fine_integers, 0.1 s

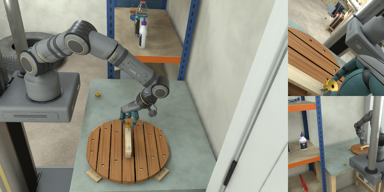R 410 -141 96, -1 0 -100, -97 24 0, 11, tips 13 22 104, 13 54 105, 5 38 53. Base. Camera 379 -878 759, 9 81 -58, 100 -6 7
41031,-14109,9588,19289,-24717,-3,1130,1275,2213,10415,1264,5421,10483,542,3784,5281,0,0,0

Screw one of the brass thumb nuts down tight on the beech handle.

40815,-14420,9255,19286,-24723,-3,0,1383,3847,9932,1499,3918,9985,541,3787,5273,-1,-6,-1
